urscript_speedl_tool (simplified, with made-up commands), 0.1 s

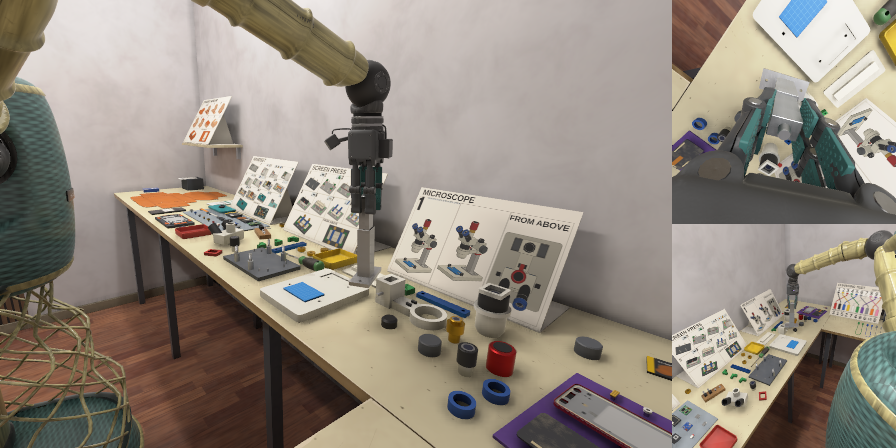R 67 140 724, 3 100 1, 38 -2 93, 30. Base. Camera 393, 0 25 97, 100 -2 0

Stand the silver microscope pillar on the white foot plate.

speedl(in_tool([0.098, 0.116, 0.018, -0.01, -0.03, -1.35]), a=5)
rq_move(220)
set_base([0.000, 0.000, 0.00])
